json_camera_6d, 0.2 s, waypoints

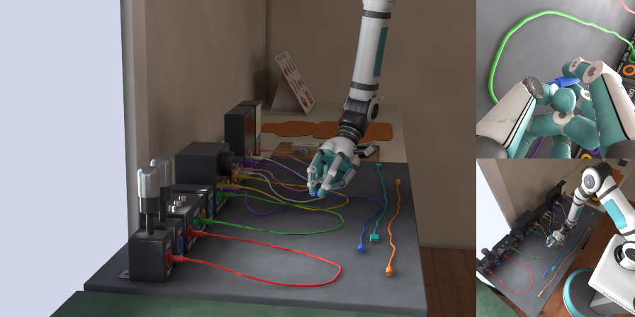R 197 84 1751, -42 83 -36, -89 -30 36, 18, tips 0 14 124, 22 -4 149, 10 15 148, 16 -11 103, 22 8 80. Base. Camera 519, 0 -98 -21
{"arm": {"position": [0.197, 0.084, 1.751], "rotation": [-0.190, -0.473, -0.860, -0.885, -0.296, 0.359], "gripper": 0.018, "thumb": [0.000, 0.014, 0.124], "index": [0.022, -0.004, 0.149], "middle": [0.010, 0.015, 0.148], "ring": [0.016, -0.011, 0.103], "little": [0.022, 0.008, 0.080]}, "base": [0.000, 0.000, 0.000]}

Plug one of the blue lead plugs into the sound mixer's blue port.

{"arm": {"position": [0.186, 0.096, 1.703], "rotation": [-0.199, -0.475, -0.857, -0.882, -0.294, 0.367], "gripper": 0.026, "thumb": [0.000, 0.028, 0.101], "index": [0.014, 0.009, 0.144], "middle": [0.013, 0.003, 0.144], "ring": [0.012, -0.017, 0.094], "little": [0.021, 0.007, 0.093]}, "base": [0.000, 0.000, 0.000]}
